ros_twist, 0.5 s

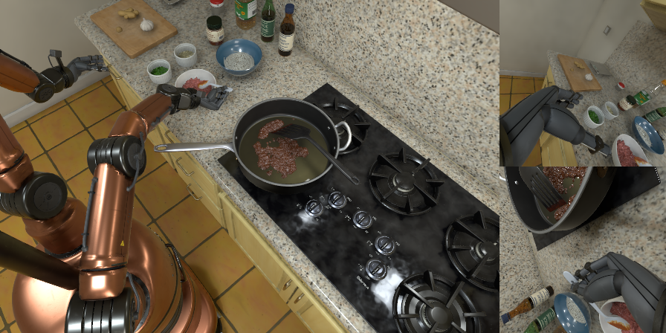R 638 231 133, 98 19 3, 10 -36 -93, 0, tips 14 33 104, 21 42 105, 3 43 104, -11 43 102. L 369 510 211, 92 -26 -30, -17 -94 31, 81, tips 13 10 103, 18 -89 104, 3 -89 105, -11 -90 102. Camera 214 -404 962, 31 38 -87, 76 -65 -1

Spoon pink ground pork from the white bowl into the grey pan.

right_twist: {linear: {x: 0.063, y: 0.034, z: 0.061}, angular: {x: -0.36, y: -0.13, z: 0.47}}
right_gripper: {position: 0.000}
right_thumb: {thumb_x: 0.000, thumb_y: 0.000, thumb_z: 0.000}
right_index: {index_x: -0.001, index_y: -0.002, index_z: -0.002}
right_middle: {middle_x: 0.000, middle_y: 0.000, middle_z: 0.000}
right_ring: {ring_x: 0.000, ring_y: 0.000, ring_z: 0.000}
left_twist: {linear: {x: 0.000, y: 0.000, z: 0.000}, angular: {x: 0.00, y: 0.00, z: 0.00}}
left_gripper: {position: 0.081}
left_thumb: {thumb_x: 0.000, thumb_y: 0.000, thumb_z: 0.000}
left_index: {index_x: 0.000, index_y: 0.000, index_z: 0.000}
left_middle: {middle_x: 0.000, middle_y: 0.000, middle_z: 0.000}
left_ring: {ring_x: 0.000, ring_y: 0.000, ring_z: 0.000}
